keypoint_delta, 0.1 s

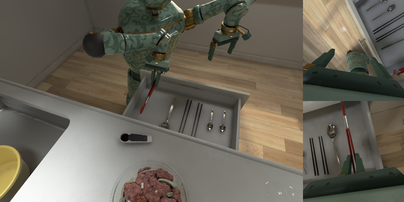R -2 593 599, -17 90 -41, -94 -1 35, 13. L 322 499 694, 0 100 0, -91 0 -42, 110. Camera 735, -2 77 63, 100 3 0

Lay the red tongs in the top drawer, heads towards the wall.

R499544499496500502507500497 L500500500
